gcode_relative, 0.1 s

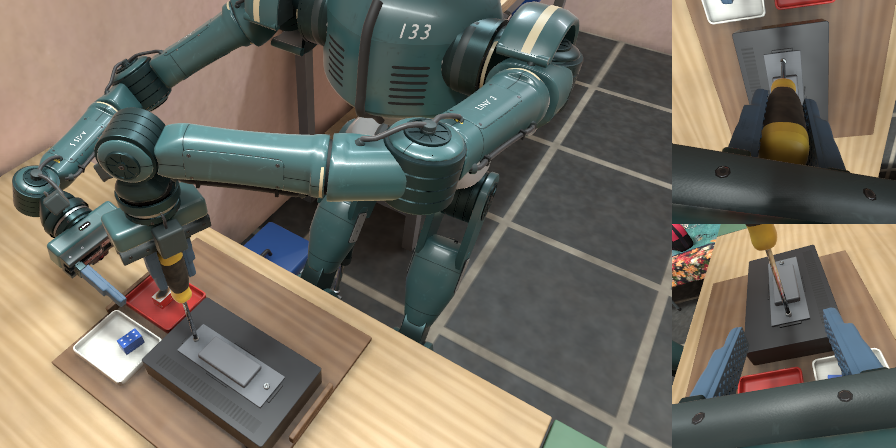R 530 -145 135, 0 93 -37, 100 0 -1, 66. L 525 -53 212, 1 0 -100, -94 34 -1, 29. Base. Camera 781 375 773, -58 -39 -72, -56 83 0

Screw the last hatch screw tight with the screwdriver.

T2 G91 G1 X-0.5 Y0.7 Z0.0 A0.2 B-0.2 C-11.3 S0.3
